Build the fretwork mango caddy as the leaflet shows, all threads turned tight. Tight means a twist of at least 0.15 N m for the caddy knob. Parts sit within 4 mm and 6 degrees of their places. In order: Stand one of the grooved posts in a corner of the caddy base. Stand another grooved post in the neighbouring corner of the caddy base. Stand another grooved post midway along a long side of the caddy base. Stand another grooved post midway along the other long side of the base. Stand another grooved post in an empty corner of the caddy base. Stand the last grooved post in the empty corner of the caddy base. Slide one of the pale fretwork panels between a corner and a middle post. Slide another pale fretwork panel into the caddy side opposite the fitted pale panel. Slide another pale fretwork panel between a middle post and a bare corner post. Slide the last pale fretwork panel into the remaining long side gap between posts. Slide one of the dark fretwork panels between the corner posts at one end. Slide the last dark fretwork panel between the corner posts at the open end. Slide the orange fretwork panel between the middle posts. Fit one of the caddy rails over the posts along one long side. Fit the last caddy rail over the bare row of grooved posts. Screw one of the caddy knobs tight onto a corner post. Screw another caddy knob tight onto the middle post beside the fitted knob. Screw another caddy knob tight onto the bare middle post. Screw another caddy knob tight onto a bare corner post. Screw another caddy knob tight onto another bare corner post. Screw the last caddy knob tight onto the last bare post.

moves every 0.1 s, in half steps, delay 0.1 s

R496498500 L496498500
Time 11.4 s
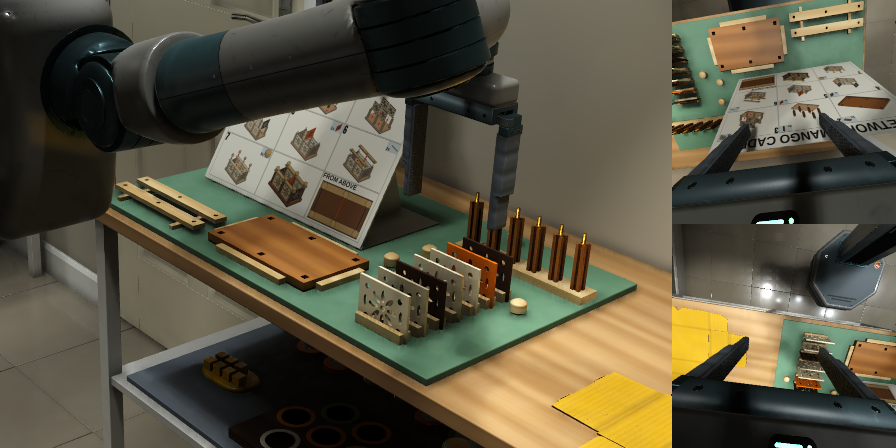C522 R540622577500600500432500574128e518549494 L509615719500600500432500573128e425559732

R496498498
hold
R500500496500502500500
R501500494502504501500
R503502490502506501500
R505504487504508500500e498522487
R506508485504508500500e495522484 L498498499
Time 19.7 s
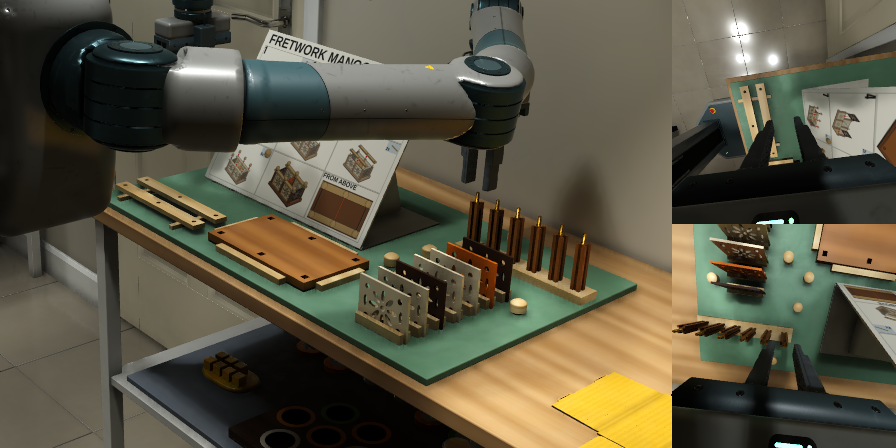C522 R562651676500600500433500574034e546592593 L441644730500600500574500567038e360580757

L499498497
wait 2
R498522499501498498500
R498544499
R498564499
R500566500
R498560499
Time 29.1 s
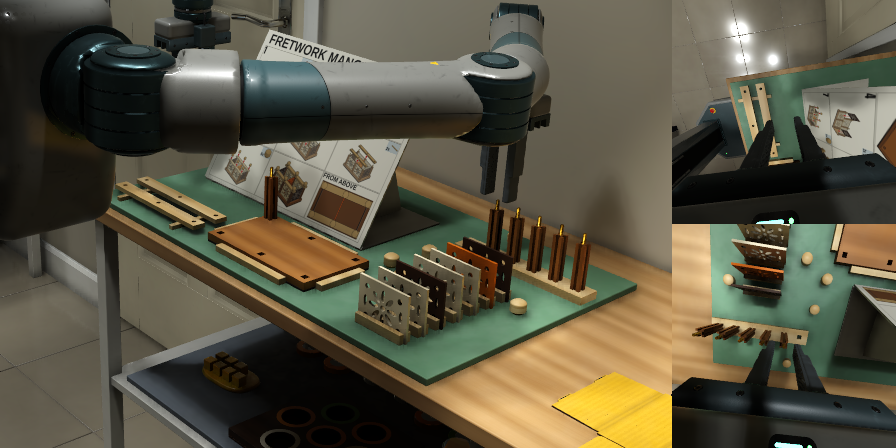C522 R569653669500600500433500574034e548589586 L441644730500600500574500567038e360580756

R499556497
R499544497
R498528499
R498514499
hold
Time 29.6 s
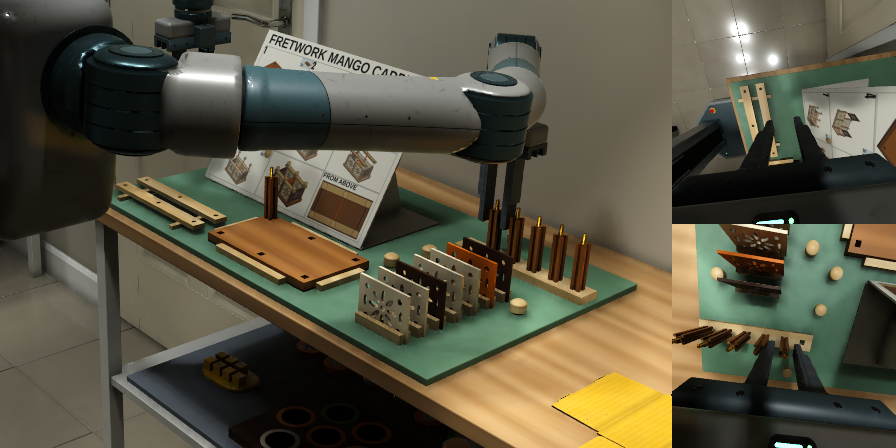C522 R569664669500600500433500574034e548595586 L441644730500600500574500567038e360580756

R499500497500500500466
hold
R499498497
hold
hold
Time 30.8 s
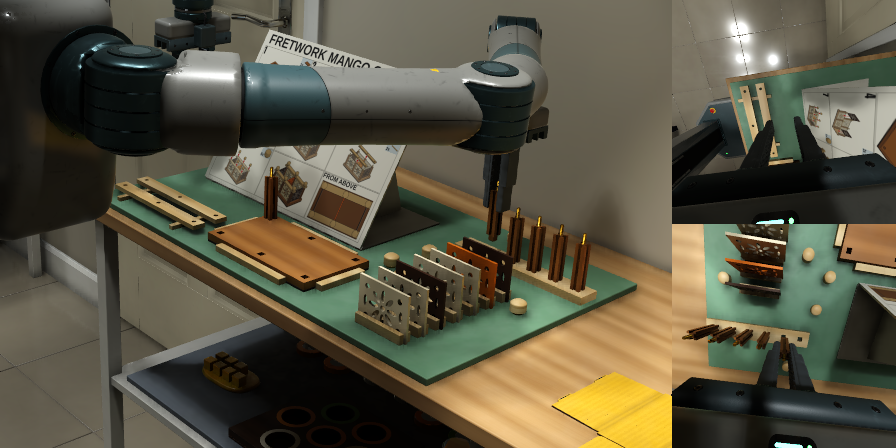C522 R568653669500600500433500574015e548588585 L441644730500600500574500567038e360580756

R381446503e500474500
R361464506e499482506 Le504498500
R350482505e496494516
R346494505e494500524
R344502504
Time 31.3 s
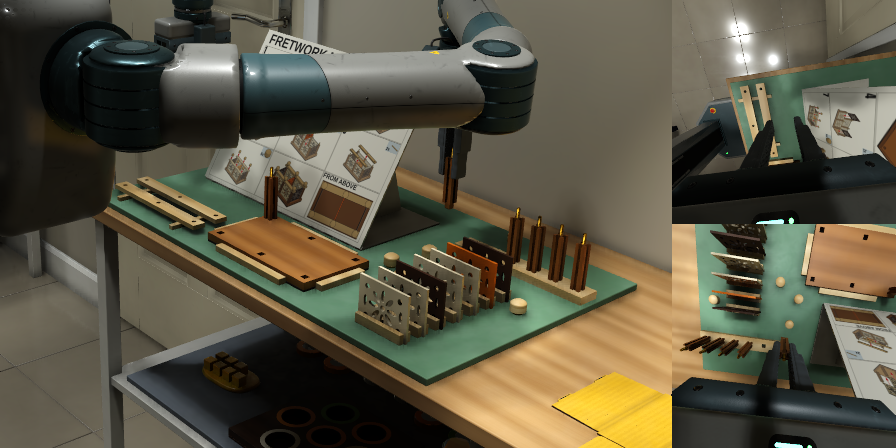C522 R547644670501600500433501574015e548585585 L441644730500600500574500567038e360580757

R343508506
R343512506
R345516507
R346518505
R346520505
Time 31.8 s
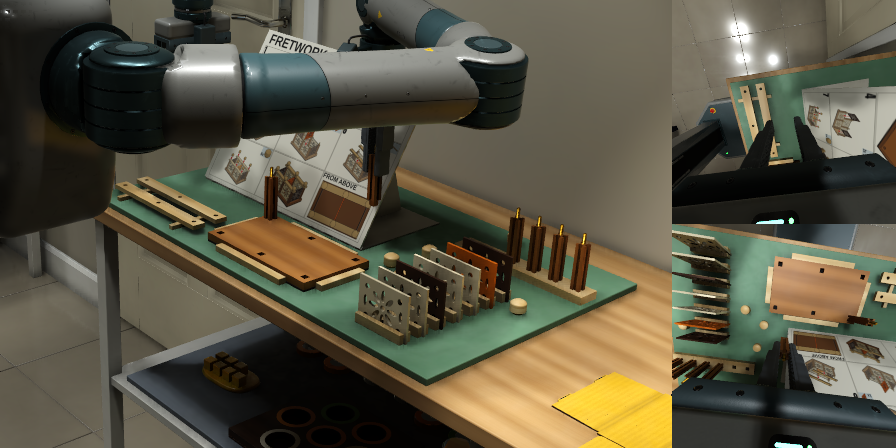C522 R517646672501600500433501574015e546586593 L441644730500600500574500567038e360580757

R347522503
R349524504
R349528504
R350530505e451516594
R353534504
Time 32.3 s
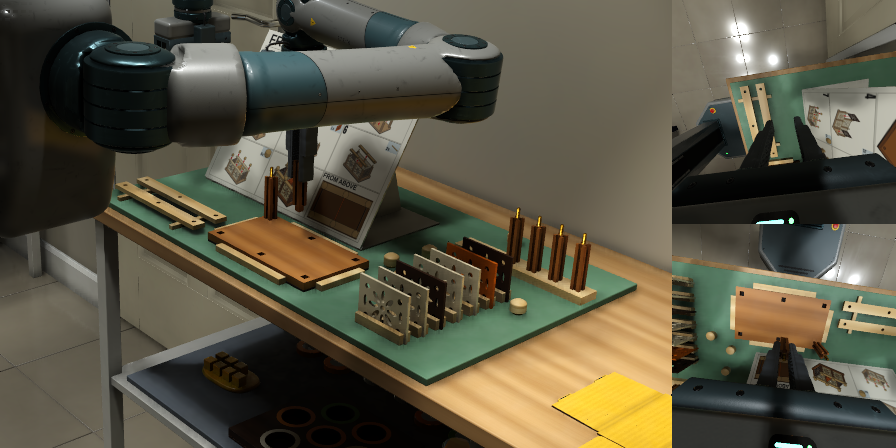C522 R488651674501600500433501574015e540589608 L441644730500600500574500567038e360580757

R362534504
R384534502
R411532501
R446522499
R471512499
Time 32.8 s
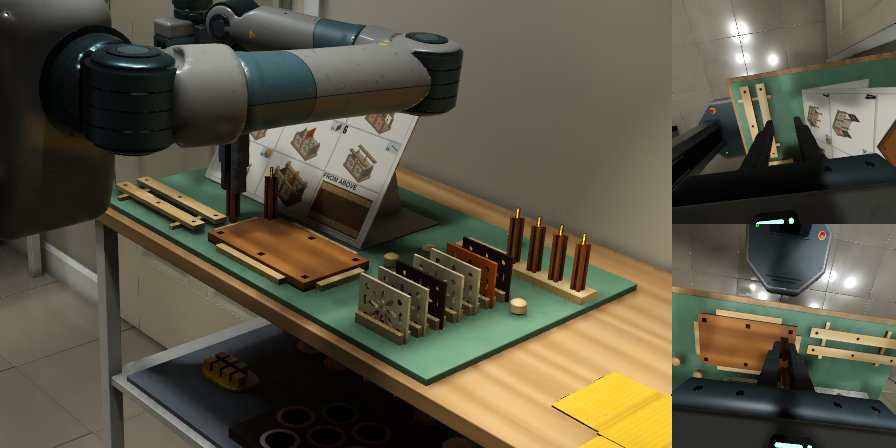C522 R462657675501600500433501574015e530592625 L440644730500600500574500567038e360580756

hold
R496500498
hold
hold
R499504497
R499510497
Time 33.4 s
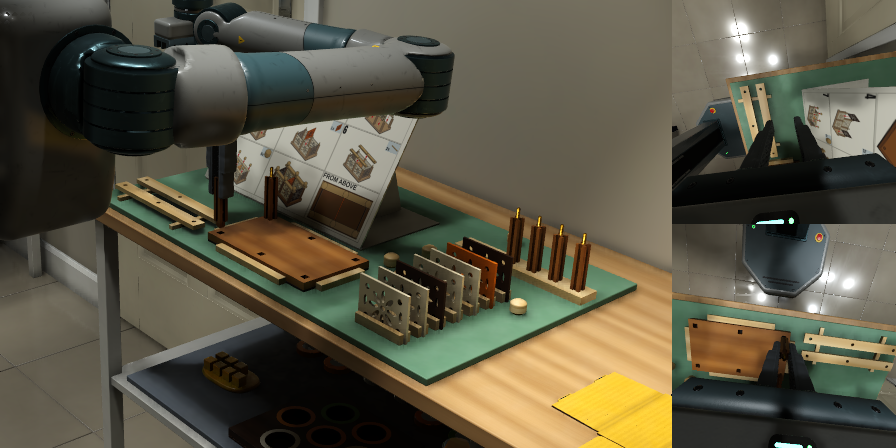C522 R459659676500600500433500574015e528594627 L441644730500600500574500567038e360580756

R499516497500498500500
R499520497
R501522498
R501522498
R499518497
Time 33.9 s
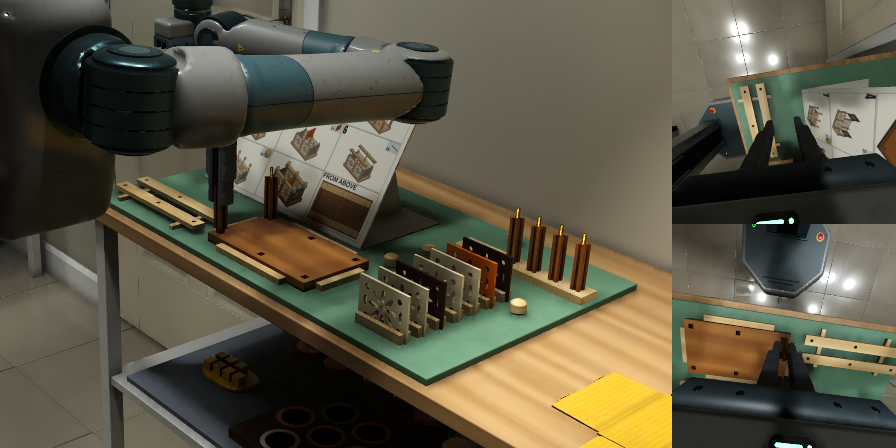C522 R459663676500600500432500573015e528596627 L441644730500600500574500567038e360580756

hold
hold
hold
R500502496500500500513
hold
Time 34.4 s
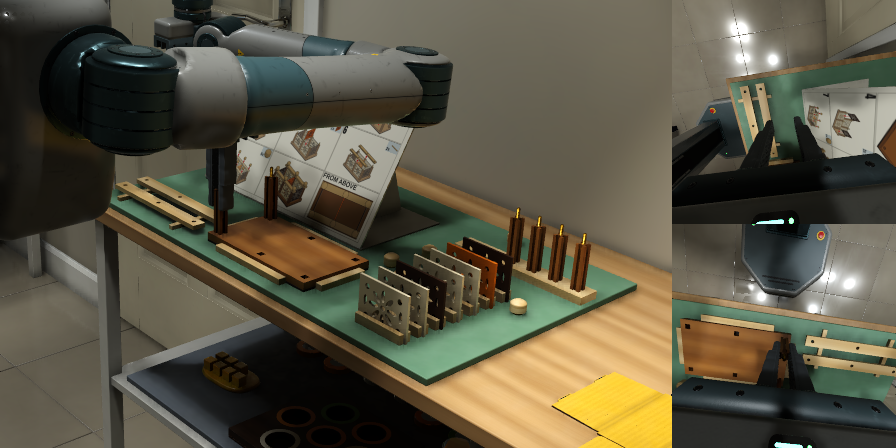C522 R459664676500600500432500573015e528597627 L441644730500600500574500567038e360580756

hold
R499498497
R499492497
R499474497
R499448497
R501416498
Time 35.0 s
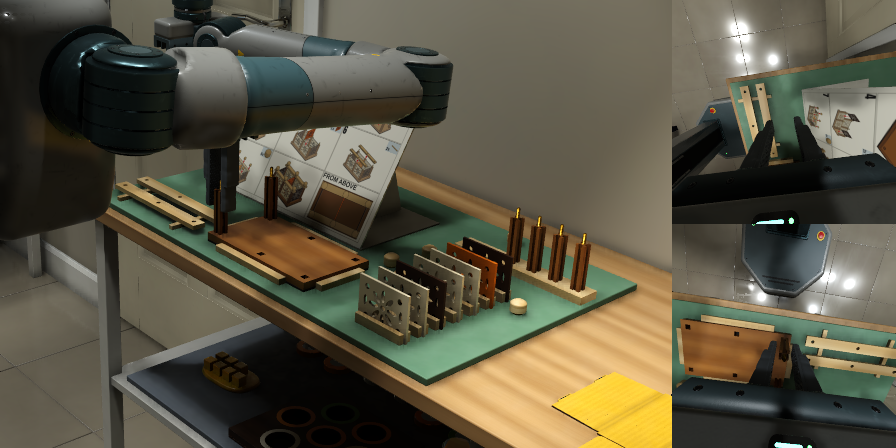C522 R459663675500600500432500573028e528596627 L441644730500600500574500567038e360580756

R504394497
R514390496
R533398493500500500503
R566418490
R598438486
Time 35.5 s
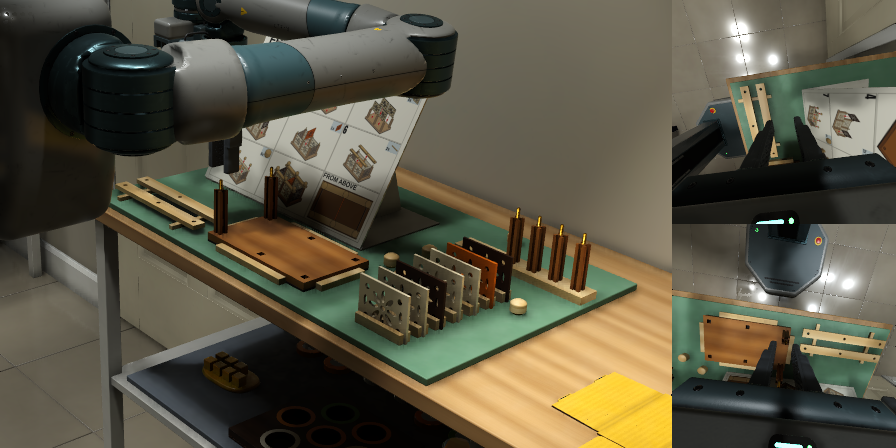C522 R460646675500600500432500573031e529585626 L440644730500600500574500567038e360580756

R622458483
R635472480
R639484480
R642492480501500498503
R642500480
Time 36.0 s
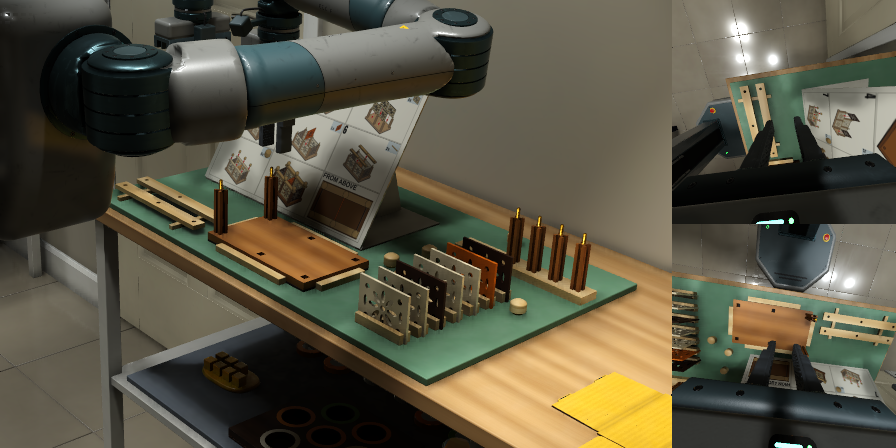C522 R486637672500600500432500573034e541582607 L441644730500600500574500567038e360580756

R644502481
R644506481e531506415
R644510481 Le504496500
R644512481
R642514480
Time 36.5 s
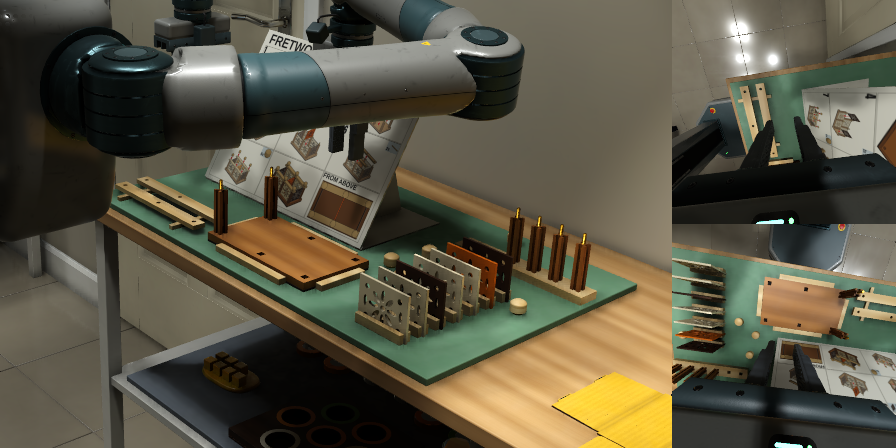C522 R514638669500600500432500573034e547583590 L441644730500600500574500567038e360580756

R642516480
R642518480
R643518482
R641522481
R639524480
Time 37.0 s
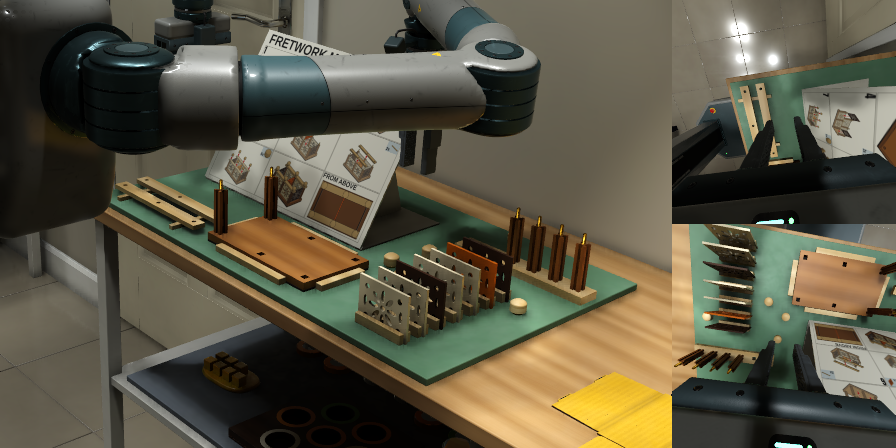C522 R539642666500600500432500573034e549585582 L441644730500600500574500567038e360580757

R639526480
R635528480
R626530483
R604530487
R580526490
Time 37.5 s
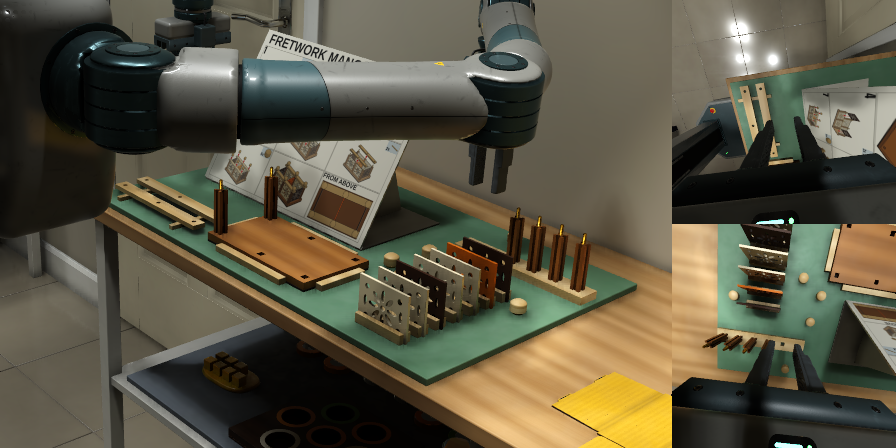C522 R566647662499600500432500573034e550587579 L441644730500600500574500567038e360580756

R547518493
hold
hold
hold
hold
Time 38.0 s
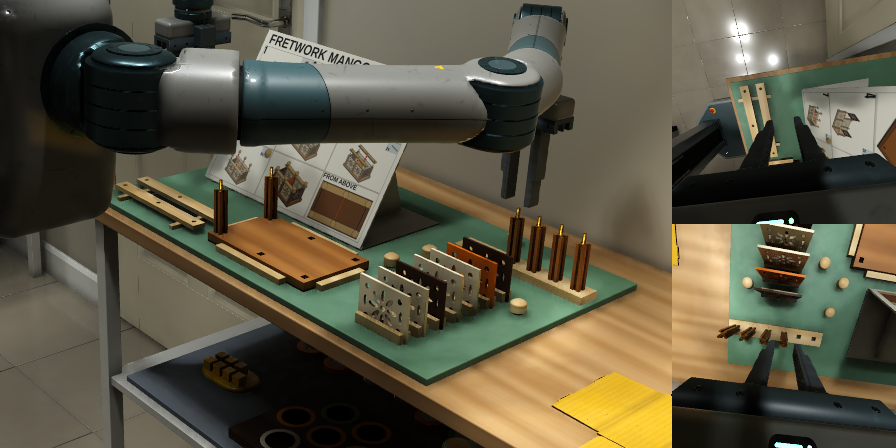C522 R576651661500600500432500573034e550589580 L441644730500600500574500567038e360580756

hold
hold
R498498499
R497498501
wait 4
R499522497500502500500
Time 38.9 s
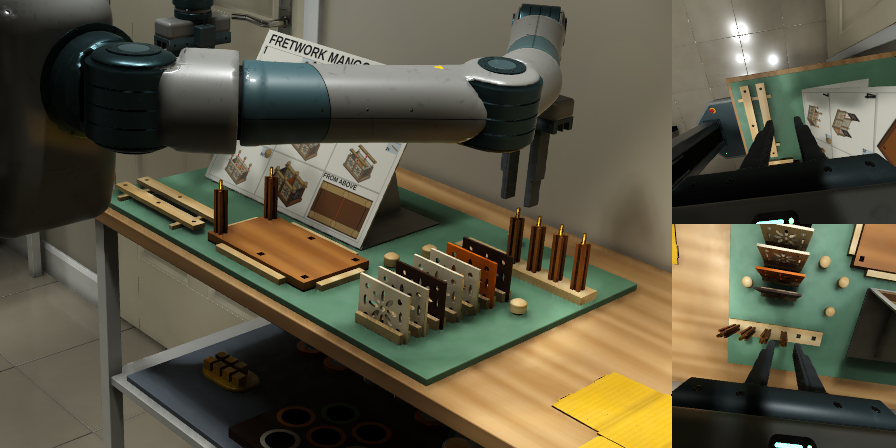C522 R576651661500600500432500573034e550589580 L441644730500600500574500567038e360580756

R499544497
R499562497
R499564497
R499558497
R499546497
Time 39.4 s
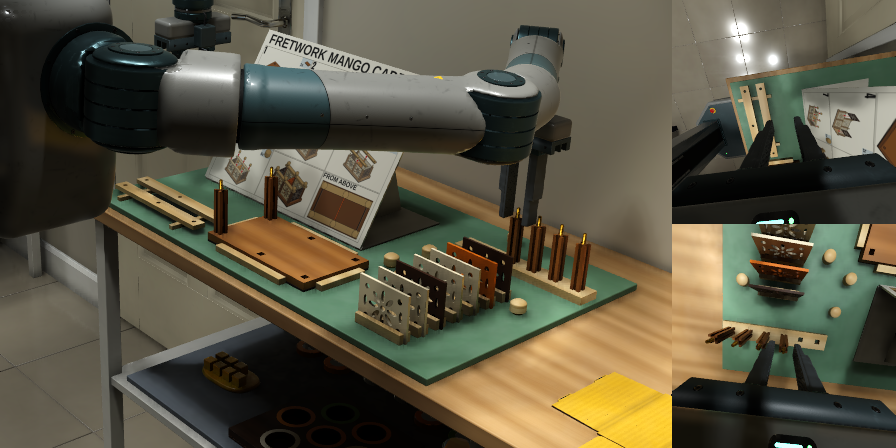C522 R576660661500600500433500574034e549593580 L441644730500600500574500567038e360580756

R499528497
R498514499
hold
R498500499500500500466
hold
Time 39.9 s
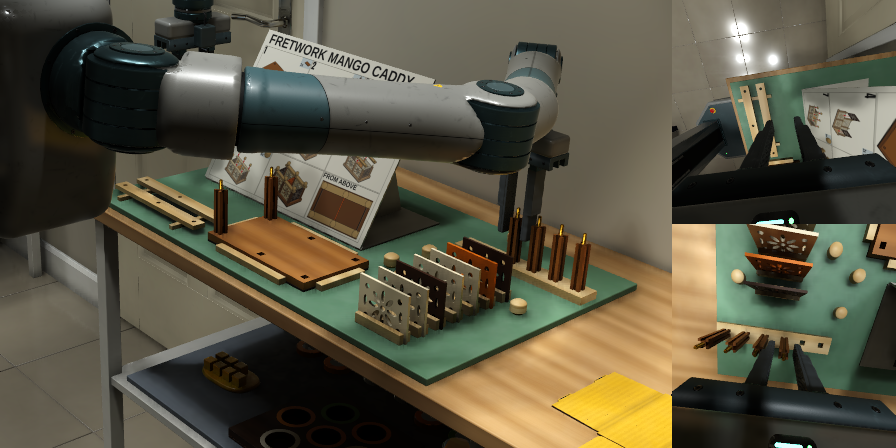C522 R576665661500600500433500574034e549596580 L441644730500600500574500567038e360580756

hold
hold
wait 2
R499474497
R496448498
R487414500
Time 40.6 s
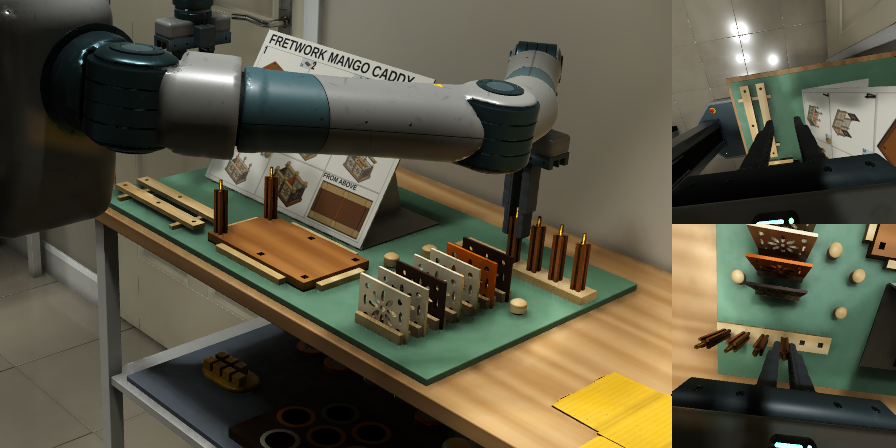C522 R576664661500600500433500574015e549596580 L441644730500600500574500567038e360580756

R470394502
R440396507
R410408512
R383436516
R369460517
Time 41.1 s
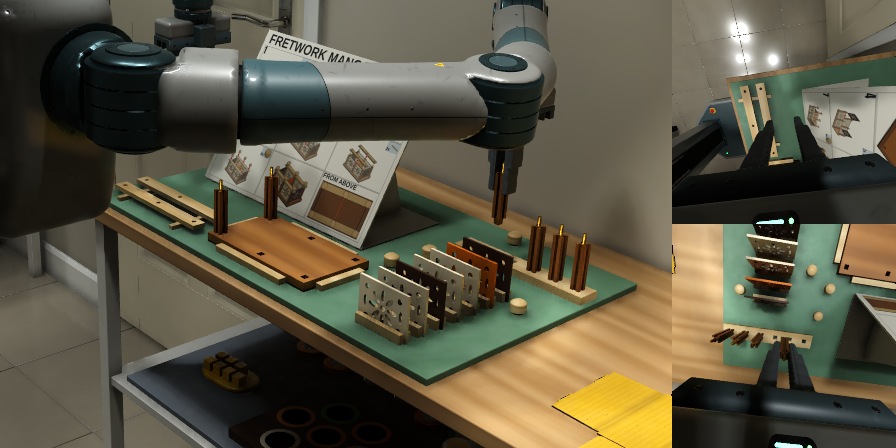C522 R567646663501600500433500574015e550587579 L441644730500600500574500567038e360580756

R359482519
R356498519
R356510519
R356518519
R356526519
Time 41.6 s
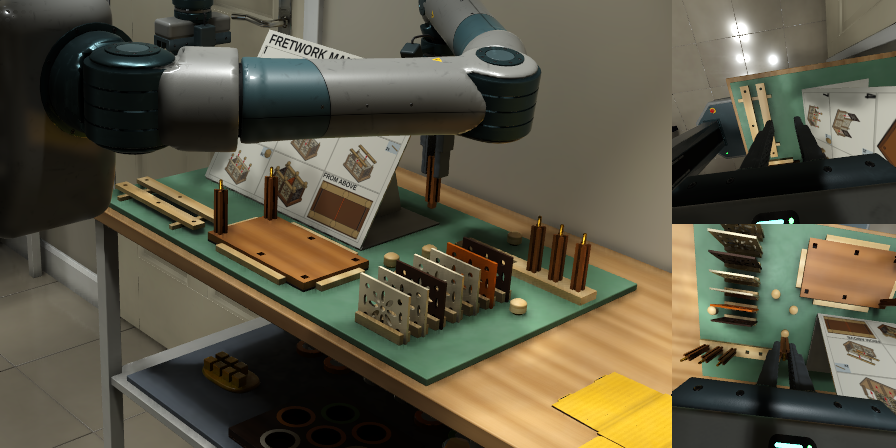C522 R537644667501600500433501574015e549587584 L441644730500600500574500567038e360580757

R359532519
R359538519e485522555
R364542519e482526560
R369546517e478528563
R377548514e477532565
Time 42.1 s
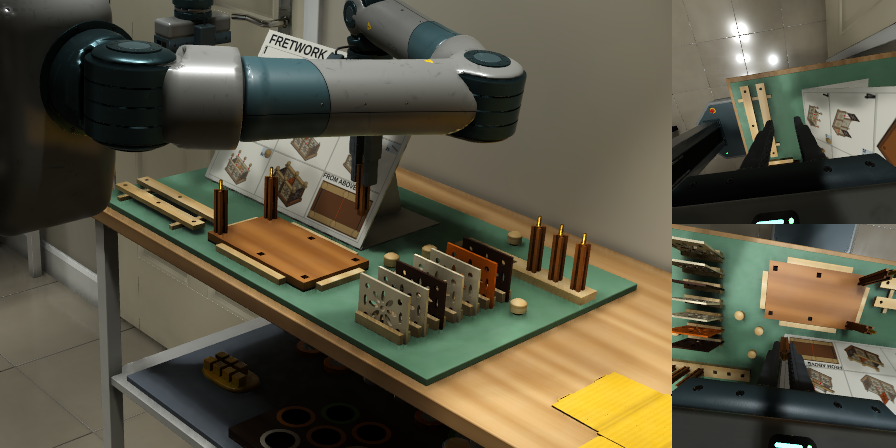C522 R513650671501600500433501574015e547590592 L441644730500600500574500567038e360579757

R399546512
R426540508
R455526504
hold
hold
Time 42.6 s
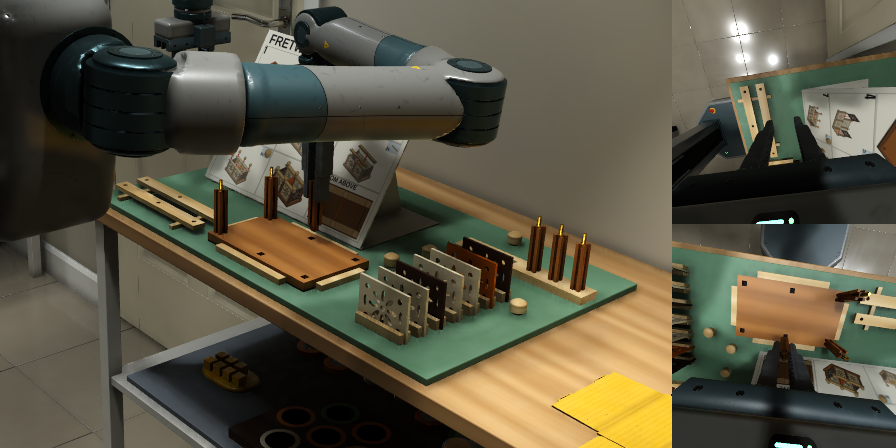C522 R497659674501600500433501574015e543595603 L441644730500600500574500567038e360580756

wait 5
R502500496
hold
hold
hold
R499504497
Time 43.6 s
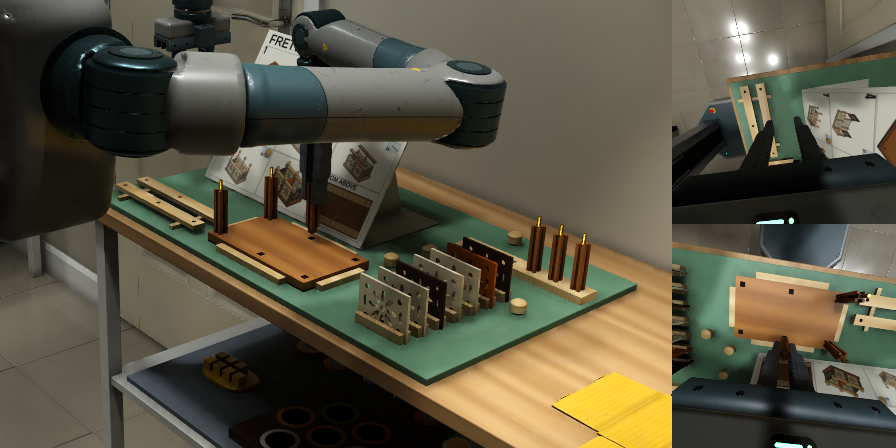C522 R496659674500600500433500574015e542596603 L441644730500600500574500567038e360580756

R499510497
R498516499
R498520499
R499522497
R499522497
